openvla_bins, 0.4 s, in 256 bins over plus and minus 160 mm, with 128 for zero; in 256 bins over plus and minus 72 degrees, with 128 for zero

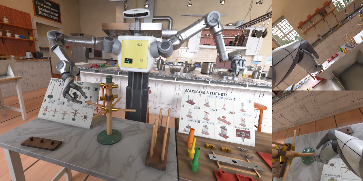R -304 49 717, 78 61 16, -39 66 -64, 12, tips 15 30 134, 16 72 135, 7 46 75, -11 43 69. L 674 -112 860, -25 95 -21, 32 29 90, 13, tips 15 -30 134, 17 -72 135, 7 -47 80, -11 -44 71. Base. Camera 471, 6 -96 -27

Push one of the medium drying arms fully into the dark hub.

146 114 80 123 127 141 32 128 128 128 128 128 128 128 128 130 128 128 129 128 128 128 128 128 128 32 128 128 128 128 128 128 128 128 128 128 128 128 128 128 128
